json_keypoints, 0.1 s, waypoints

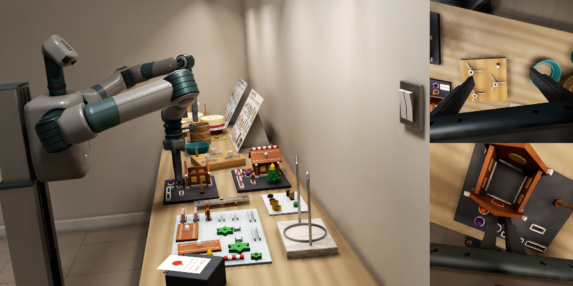R 461 68 54, 0 0 -100, 21 -98 0, 16. L 553 451 226, 0 0 -100, -28 96 0, 128. Base. Camera 411 -1873 643, 10 97 -23, 99 -13 -8
{"right": {"points": [460.7, 67.8, 174.2, 457.4, 85.2, 54.2, 464.9, 50.1, 54.2]}, "left": {"points": [553.3, 451.2, 345.6, 532.4, 521.9, 225.4, 573.5, 379.7, 225.8]}, "base": [0.0, 0.0, 0.000]}

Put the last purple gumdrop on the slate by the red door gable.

{"right": {"points": [460.6, 67.8, 172.2, 457.9, 84.4, 52.2, 464.4, 50.8, 52.2]}, "left": {"points": [553.5, 450.2, 345.5, 533.3, 521.8, 225.8, 573.3, 379.3, 225.2]}, "base": [0.0, 0.1, 0.001]}
